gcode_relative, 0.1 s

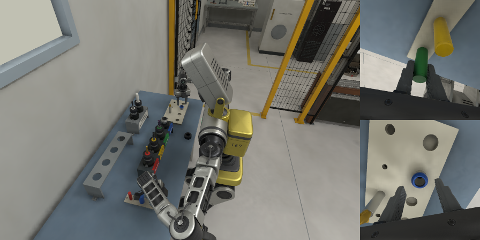R 302 -468 73, 0 0 -100, -88 -48 0, 51. L 219 316 50, -37 -7 -93, 19 -98 0, 21. Base. Camera 84 749 980, 14 -74 -66, -98 -21 3

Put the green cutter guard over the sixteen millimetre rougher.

T2 G91 G1 X0.0 Y0.0 Z0.5 A0.0 B0.0 C0.0 S9.9
